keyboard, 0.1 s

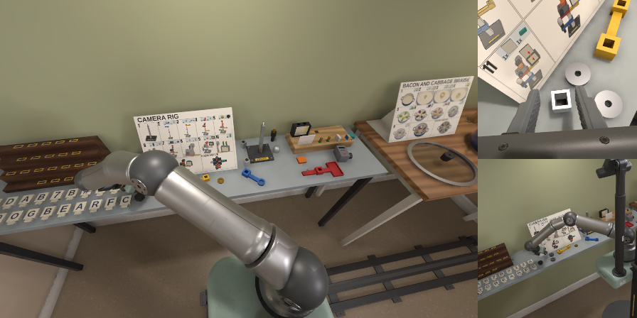R -384 651 430, 45 74 49, 74 0 -68, 42. Base. Camera 721, 0 76 64, 100 0 0

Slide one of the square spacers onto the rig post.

> d2 f7 q1
